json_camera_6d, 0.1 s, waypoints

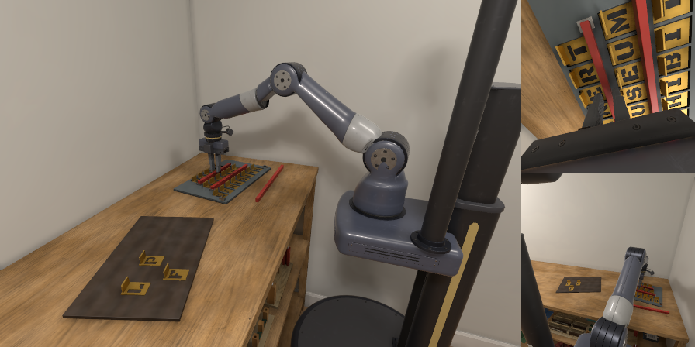R -184 -21 1158, 0 92 40, 89 18 -41, 18. Base. Camera 468, 1 -92 -39
{"arm": {"position": [-0.184, -0.021, 1.158], "rotation": [0.446, -0.353, 0.822, 0.895, 0.178, -0.410], "gripper": 0.018}, "base": [0.000, 0.000, 0.000]}

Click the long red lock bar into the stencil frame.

{"arm": {"position": [-0.184, -0.033, 1.153], "rotation": [0.446, -0.353, 0.822, 0.895, 0.189, -0.404], "gripper": 0.018}, "base": [0.000, 0.000, 0.000]}
